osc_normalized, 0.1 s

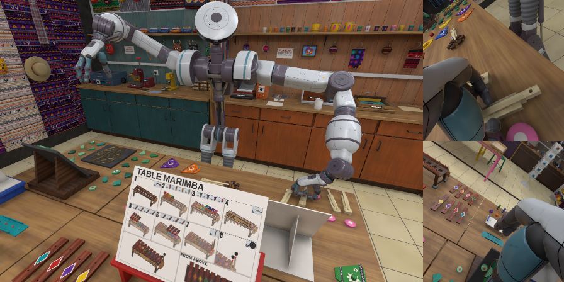R 558 -413 1378, 0 0 -100, 100 0 0, 119, tips 21 -14 152, 30 130 154, 6 130 155. L 339 614 799, -1 0 -100, 2 100 0, 13, tips 24 -34 134, 26 -81 135, 8 -54 93. Base. Camera 1330 492 1536, -84 -34 -43, -37 93 1

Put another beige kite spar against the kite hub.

[0.000, 0.000, 0.000, 0.000, 0.000, 0.000, -1.00, 0.000, 0.000, 0.000, 0.000, 0.000, 0.000, 0.000, 0.000, 0.000, 0.000, 0.000, 0.000, 0.000, 0.000, 0.000, 1.00, 0.003, -0.020, -0.007, 0.003, 0.019, -0.009, 0.000, 0.000, -0.009, 0.000, 0.000, 0.000]
